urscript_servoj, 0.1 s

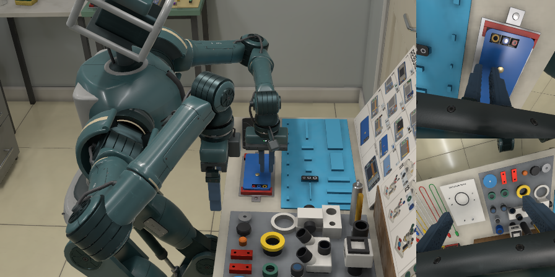R joints 150 75 -109 126 -53 112 -124, 270 -306 327, 0 0 -100, -1 100 0, 110. L joints 73 38 -87 122 -104 91 -6, 348 109 49, -1 1 -100, -100 -1 1, 13. Torso joints 334. Base. Camera 397 -1193 1061, -13 81 -57, 99 11 -6
servoj([2.6188, 1.3104, -1.8987, 2.2014, -0.9263, 1.9585, -2.1727]) # right
rq_move(0) # right
servoj([1.2802, 0.6637, -1.5109, 2.1314, -1.8229, 1.5962, -0.1028]) # left
rq_move(225) # left
set_torso([0.334])
set_base([0.000, 0.000, 0.0000])

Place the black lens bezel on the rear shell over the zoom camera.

servoj([2.6181, 1.3113, -1.8993, 2.2022, -0.9271, 1.9579, -2.1730]) # right
servoj([1.2975, 0.6393, -1.4956, 2.0068, -1.8080, 1.5826, -0.2116]) # left
rq_move(143) # left
